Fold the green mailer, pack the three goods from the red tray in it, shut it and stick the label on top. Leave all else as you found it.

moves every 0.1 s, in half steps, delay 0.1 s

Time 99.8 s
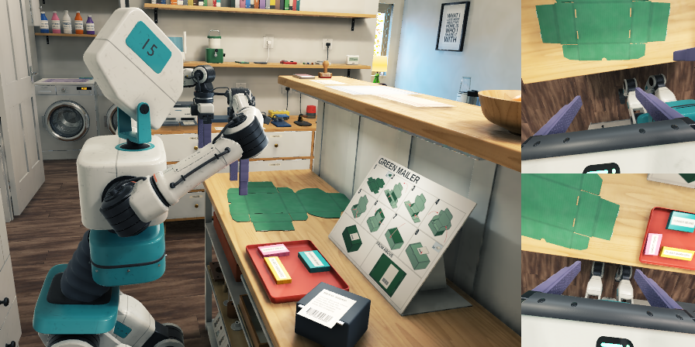C517 R484608573500600500526500403128e491552499 L451597630500600500526500403128e383546656

hold
R500494500 L500494500
R500482500e500482500 L500482500e500482500
R500466500e500464500 L500466500e500464500
R500454500e500456500 L500454500e500456500
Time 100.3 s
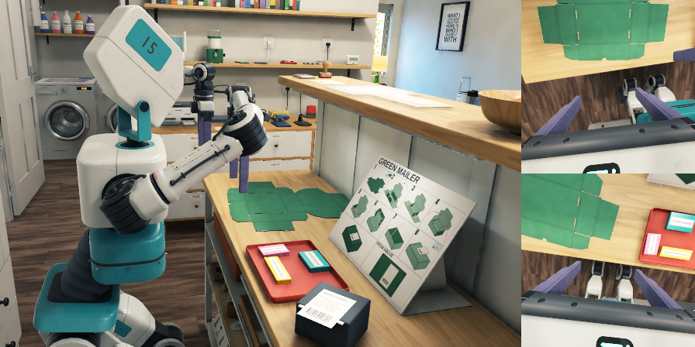C517 R484605573500600500526500403128e491551499 L451594630500600500526500403128e383545656

R500450500e498456501 L500450500e501456497
R500454500e498458501 L500454500e501458497
R500460500e500460500 L500460500e500460500
R500460500e500460500 L500460500e500460500
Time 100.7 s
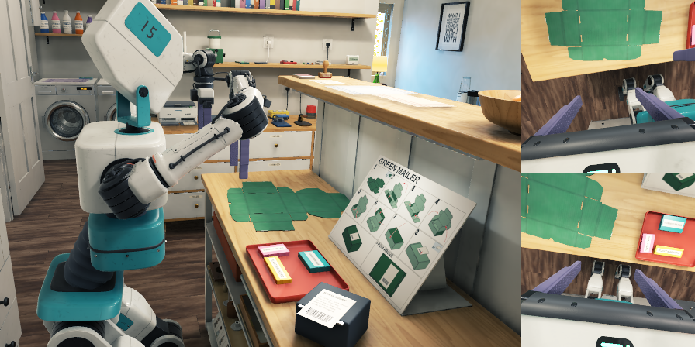C517 R484595573500600500526500403128e491541499 L451583630500600500526500403128e383535656

R500462500e500462500 L500462500e500462500
R500472500e502466499 L500472500e499466503
Re504478500 L500488500e499480506
hold
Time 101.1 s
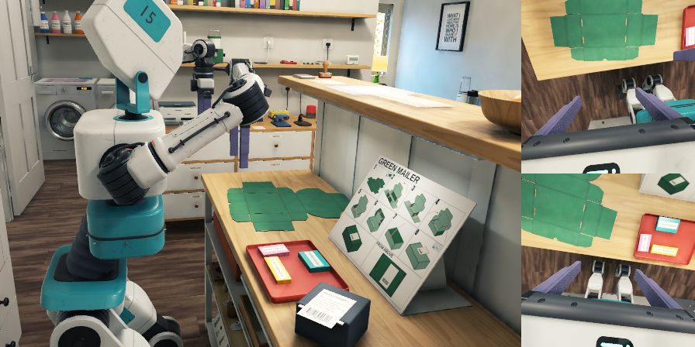C517 R484587573500600500526500403128e491533499 L451576630500600500526500403128e383527656

hold
hold
hold
R532518458
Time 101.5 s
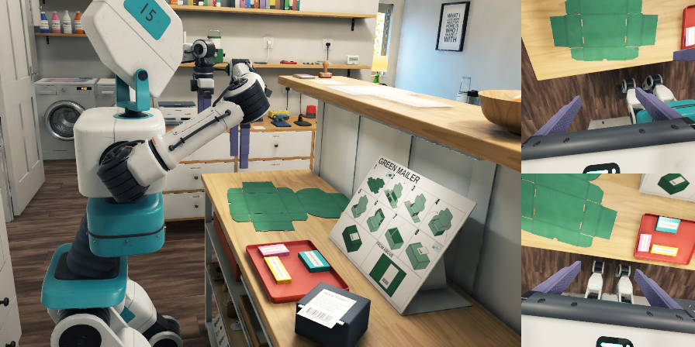C517 R484588573500600500526500403128e491532499 L451576630500600500526500403128e383526656

R565538416
R577546398
R577544401e524532399
R573544403e512528404
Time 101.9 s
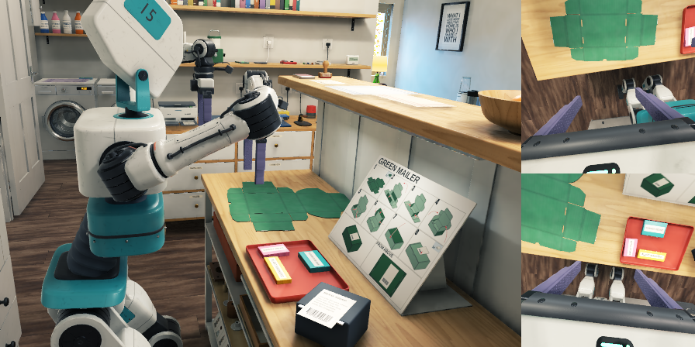C517 R498596556500600501526501403128e497537484 L452576630500600500526500403128e383526656

R573544403
R575544402
R569542408
R543526444499500498500
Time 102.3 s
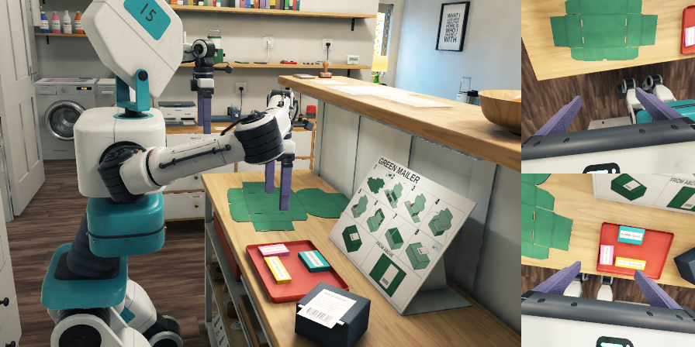C517 R514606534499600501526501403128e499545463 L451576630500600500526500403128e383526656

R514508481
hold
hold
hold
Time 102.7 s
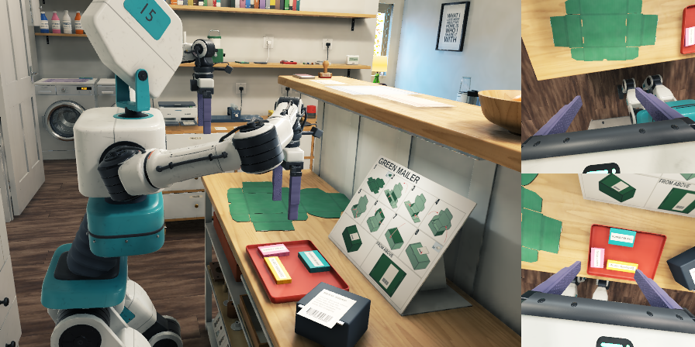C517 R517608529500600500526500403128e499548456 L451576631500600500526500403128e383526656

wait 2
L502500499499500498500
L504498500497498495500
L507494500497498492500
L512492500495498489500
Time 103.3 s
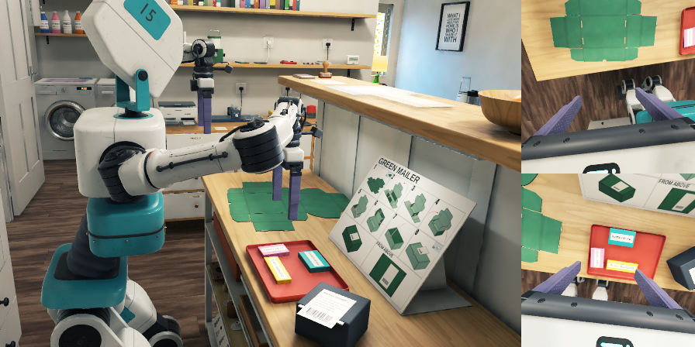C517 R517608529500600500526500403128e499548457 L452576630502600499526499404128e382527657

L515488498493496485500e492528517
L516486499491494482500e492536521
L519484500487494480500e490540521
L522480498486494478500e490544521
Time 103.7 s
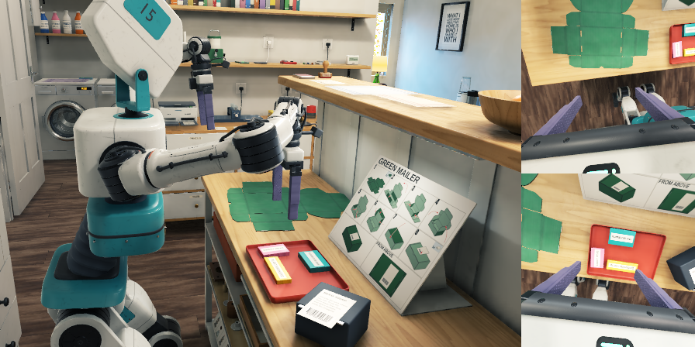C517 R517608529500600500526500403128e499548457 L455573630512599494529491405128e380532660

L523474499486492474500e490550521
L523470499483490470500e491558523
L523464499481490470500e493564523
L524460501477490467500
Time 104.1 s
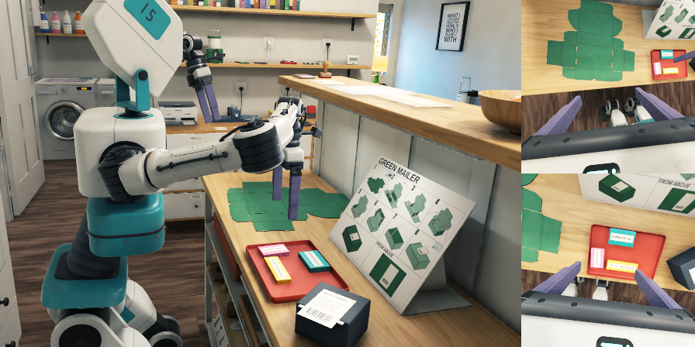C517 R517608529500600500526500403128e499548457 L460568630532593484531474409128e378543665

L524454504474490467500
L521448508473488465500
L518446510467486464500
L518452513464486466500
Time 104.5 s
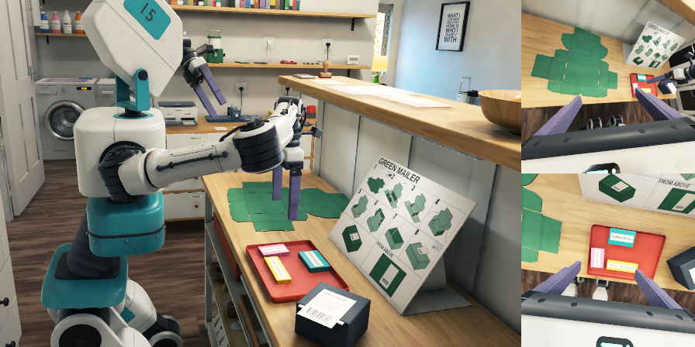C517 R517608529500600500526500403128e499548457 L465558631556577471528449419128e378559669

L525474513460488478500
L535508503462492496500e531572504
L540536491470496509500e537548502
L539546480476500515500e539536501
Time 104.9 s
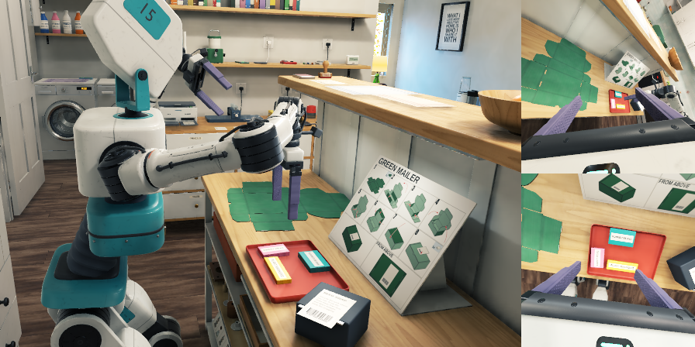C517 R517608529500600500526500403128e499548457 L470553633571556457525424440128e384578671

L538550471479502518500e540530500
L540550463481502519500e542524499
L539548456484504520500e547520499
L537548450487506520500e553522497
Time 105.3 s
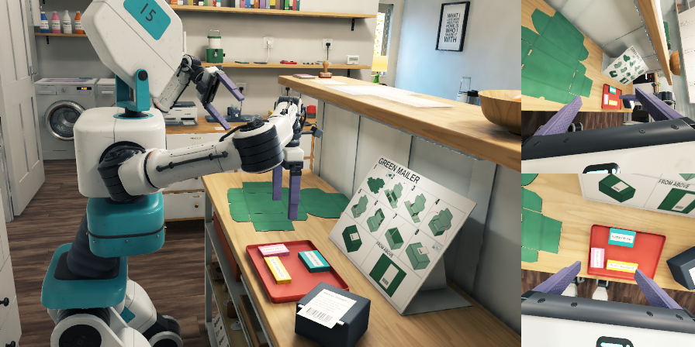C517 R517608529500600500526500403128e499548457 L479563627563557447535419453128e393584671

L536550449490510518500
L535550447496514517500
L533550448504516517500e566504491
L530548447508520516500e563498491
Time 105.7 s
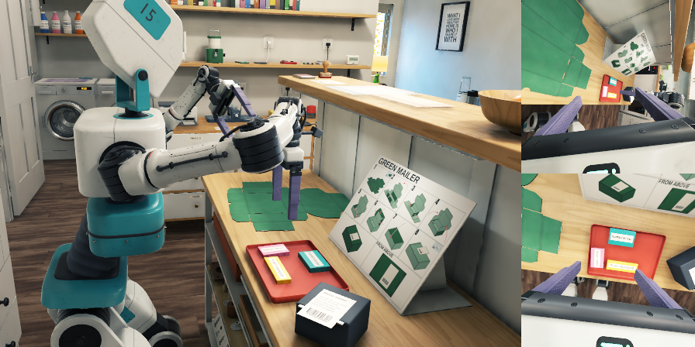C517 R517608529500600500526500403128e499548457 L487574615549562439544422456128e405588670

L527548445511522514500e563494488
L523548447516522514500e564490485
L520546449519520511500e565482482
L518546453522520512500e562474482
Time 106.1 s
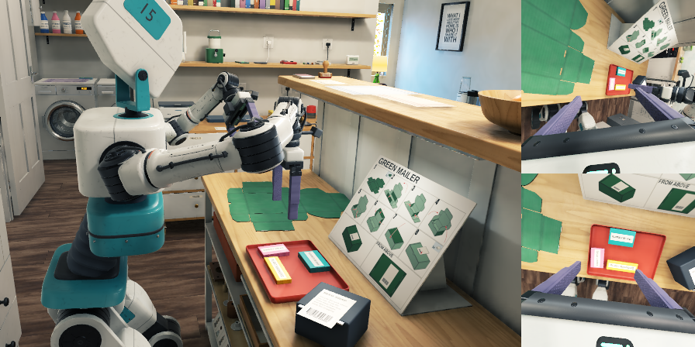C517 R517608529500600500526500403128e499548457 L493585603531572438544431442128e421587667

L514544458524520511500e558470479
L509540466525518510500e553470478
L508538471527516509500e548462479
L508536479529516508500e542462480
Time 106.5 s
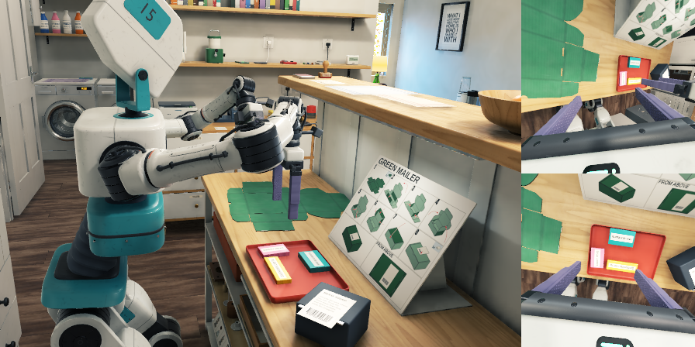C517 R517608529500600500526500403128e499548457 L496595594515585449539448425128e434580662

Re498494501 L506532487528514506500e540462477
L506528494528512506500e534464478
Re500494500 L506524498528510503500e531462478
L505522504527508504500e526466478
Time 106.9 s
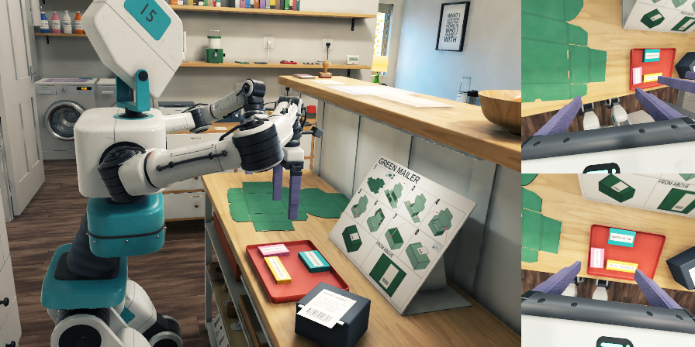C517 R517608529500600500526500403128e499547457 L498602591505594468533468411128e443572657

L505518508524506504500e520468483
L506514510523506502500e519468481
L505510511520504501500e514470484
L504508510517504501500e510474486
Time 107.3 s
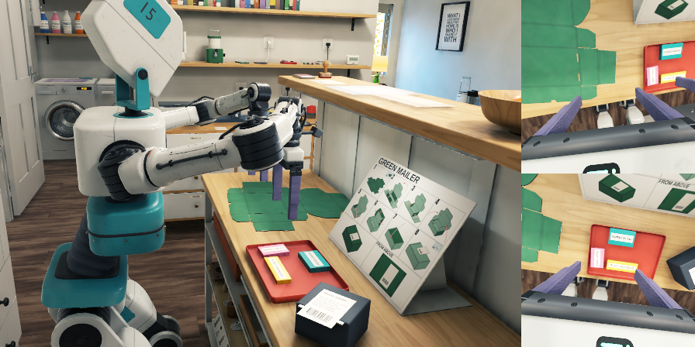C517 R517608529500600500526500403128e499547457 L499607592501599486528486405128e449564652

L504504510514502500500e510478486
L504504510513502501500e508488490
L502502506508502502500e504492495
L500502504504500500500
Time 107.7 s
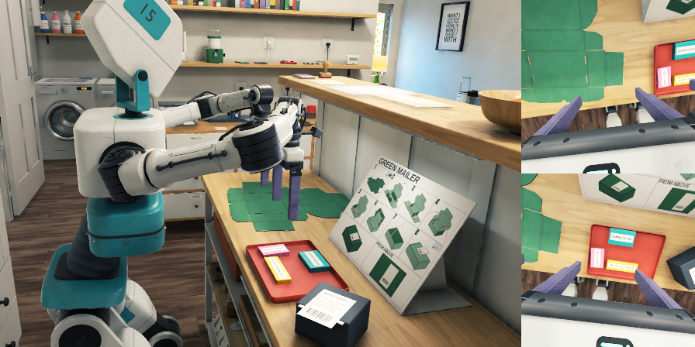C517 R517608529500600500526500403128e499547457 L500608594500600498526498403128e451560649

L501500502502500499500
hold
L500500500
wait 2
B500500503
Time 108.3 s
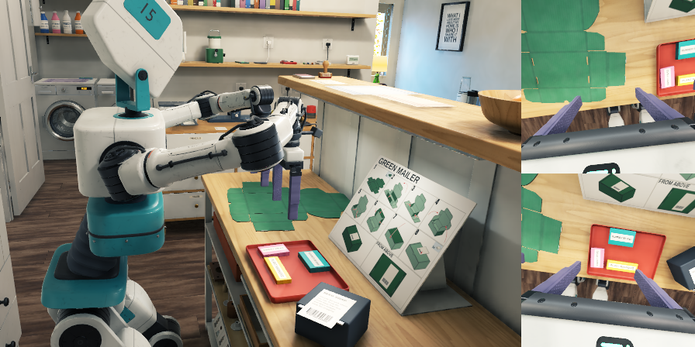C517 R517608529500600500526500403128e499547457 L500608595500600500526500403128e451559649

B500500508
B500500515
B500500522
R501500502 B500500529
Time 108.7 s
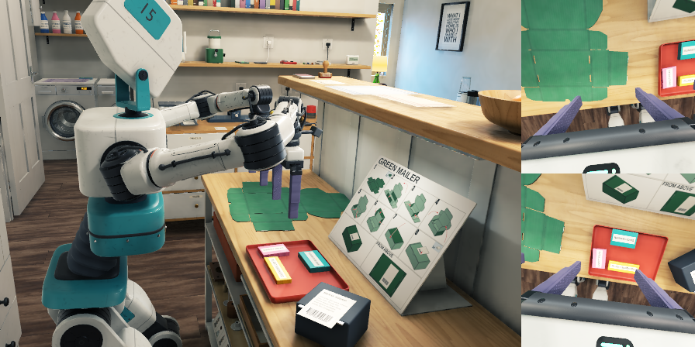C517 R517608532500600500528500404128e500547459 L498608597500600500528500404128e448559650

B500500535
L498500501 B500500542
R498500501 B500500548
B500500553
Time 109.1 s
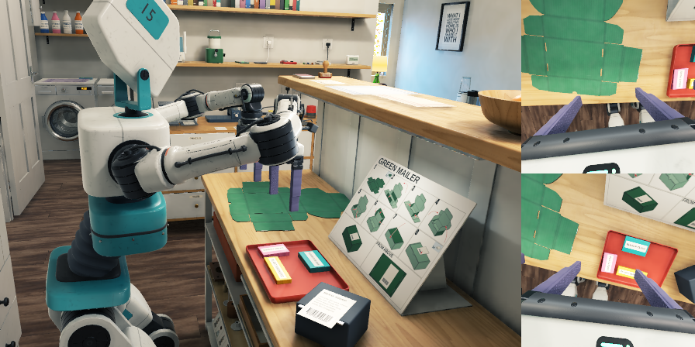C517 R517608545500600500538500408128e508547470 L491608607500600500538500408128e435559654

B500500557
B500500562
B500500567
L499500503 B500500571
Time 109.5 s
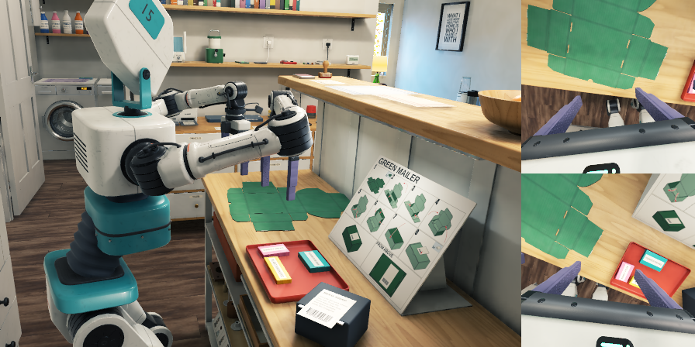C517 R513608565500600500554500416128e517547490 L476608622500600500554500416128e413559659

R499500503 B500500574
B500500577
B500500580
B500500581
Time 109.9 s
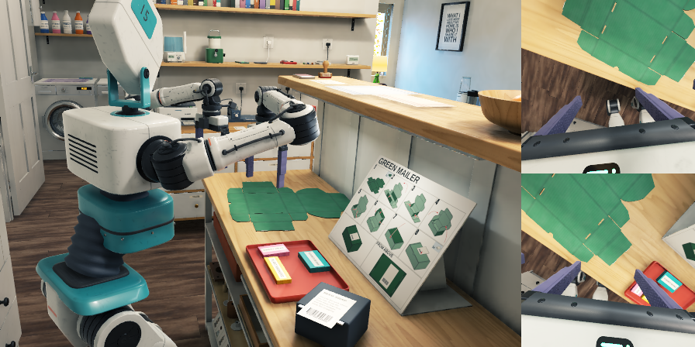C517 R503608590500600500571500430128e524547518 L454608637500600500571500430128e384559659

B500500582
B500500582
B500500582
B500500582
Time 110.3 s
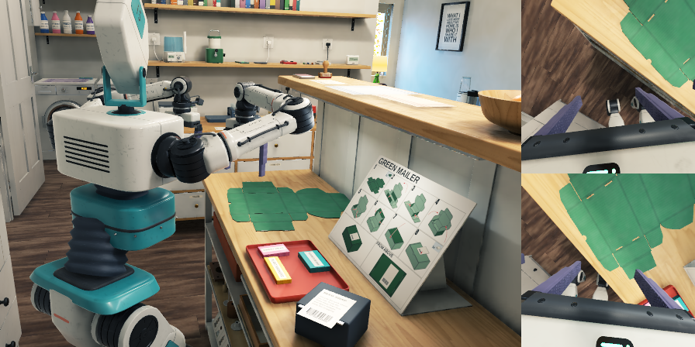C517 R485608614500600500587500450128e523547550 L426608648500600500587500450128e353559651

B500500581
B500500579
B500500577
B500500574
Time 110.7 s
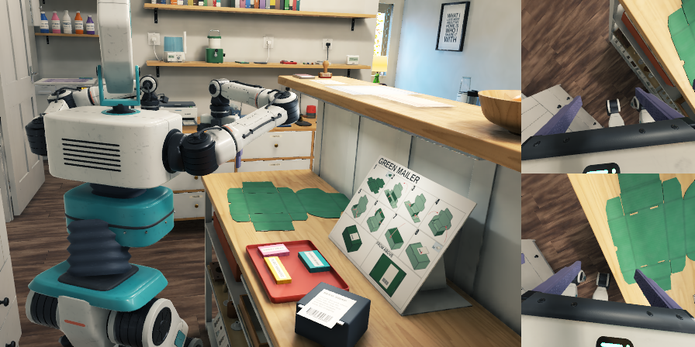C517 R462608633500600500596500473128e515547580 L397608651500600500596500473128e325559635

B500500570
B500500566
R502500499 B500500562
B500500557
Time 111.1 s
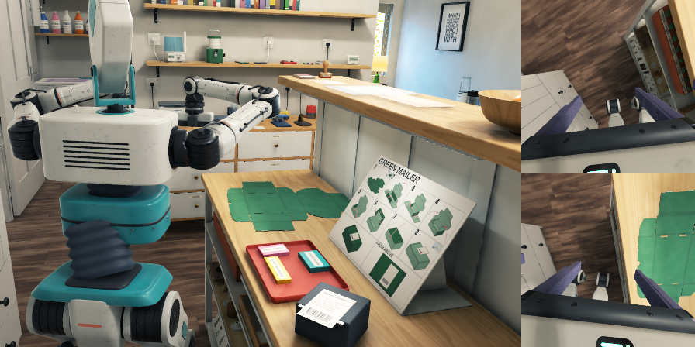C517 R439608644500600500600500495128e502547604 L371608647500600500600500495128e305559616

B500500552
L502500499 B500500547
B500500541
B500500534
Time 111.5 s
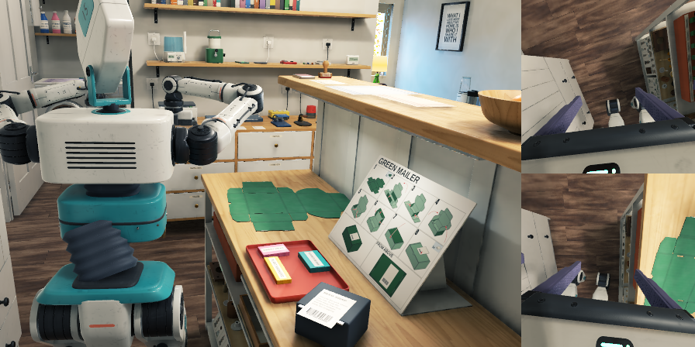C517 R420608649500600500599500512128e489547620 L353608641500600500599500512128e293559600

B500500527
R503500501 L501500502 B500500521
B500500515
L503500501 B500500508
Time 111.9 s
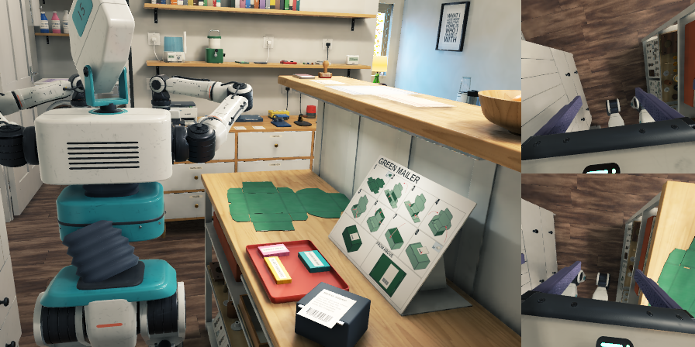C517 R410608650500600500598500520128e481547627 L344608636500600500598500520128e287559590

B503500502
B512500499
B526500499
L498502504 B539500500
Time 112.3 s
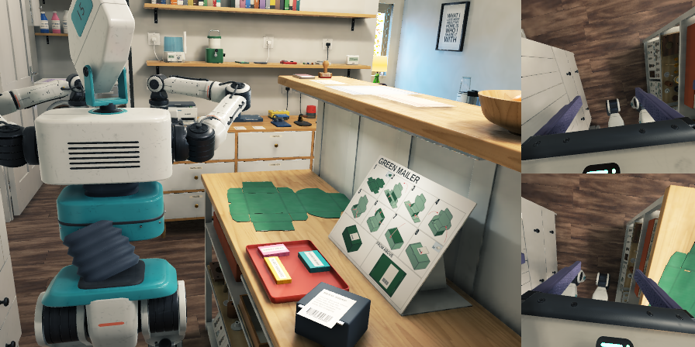C517 R408608652500600500598500522128e480547630 L343608637500600500598500522128e286559591

B549500500
B556500500
B560500499
B561500499
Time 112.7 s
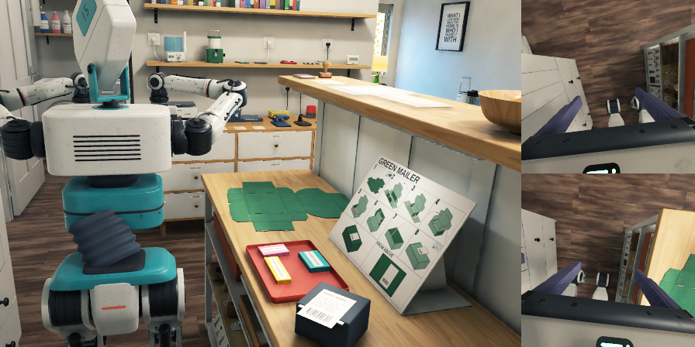C517 R404608672500600500598500521128e476547650 L338608657500600500598500521128e282559611

B558500499
B552500500
B543500500
B532500500
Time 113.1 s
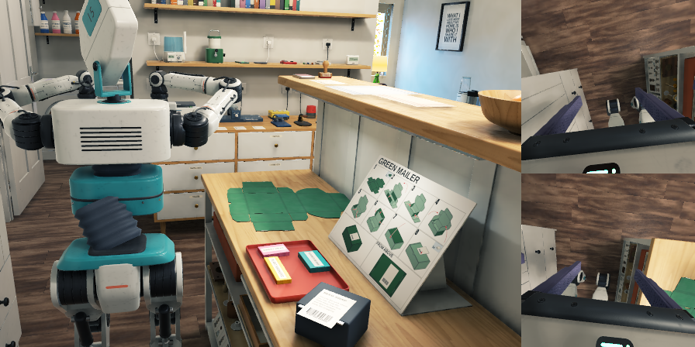C517 R399608697500600500598500521128e470547675 L333608683500600500598500521128e276559636

B520500500
B507500499
B500500496
B499500490
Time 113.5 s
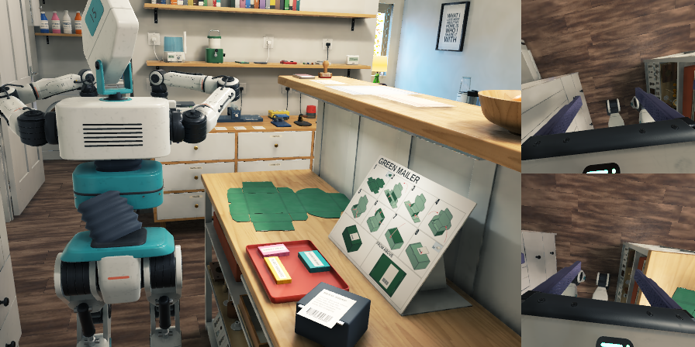C517 R397608707500600500598500521128e468547685 L331608693500600500598500521128e274559646

B500500482
B500500475
R502500499 L503500501 B500500469
B501500463
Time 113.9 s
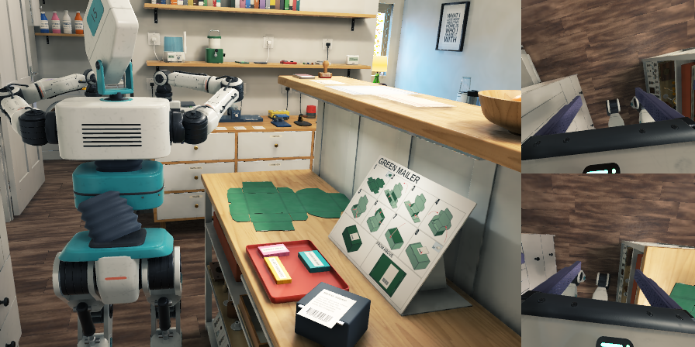C517 R403608706500600500599500516128e473547680 L336608695500600500599500516128e277559651

R503500501 B501500456
B500500450
B500500445
B500500441
